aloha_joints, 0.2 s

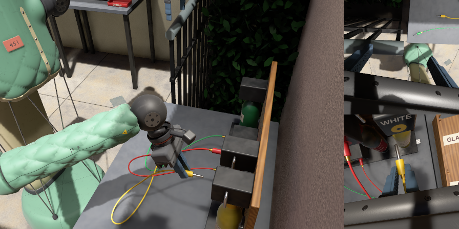R joints 77 39 -70 92 64 -81 38, 945 -188 326, 41 8 -91, 19 -98 0, 14. L joints -12 116 17 123 113 -79 38, 580 451 463, 0 0 -100, 0 -100 0, 110. Torso joints 749. Base. Camera 1189 -658 993, -38 65 -66, 88 48 -3
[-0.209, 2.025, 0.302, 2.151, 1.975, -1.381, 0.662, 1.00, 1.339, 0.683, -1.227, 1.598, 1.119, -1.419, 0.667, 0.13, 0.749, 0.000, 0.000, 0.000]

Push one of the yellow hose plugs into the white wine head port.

[-0.211, 2.025, 0.302, 2.148, 1.975, -1.380, 0.659, 1.00, 1.340, 0.679, -1.228, 1.595, 1.117, -1.421, 0.668, 0.00, 0.749, 0.000, 0.000, 0.000]
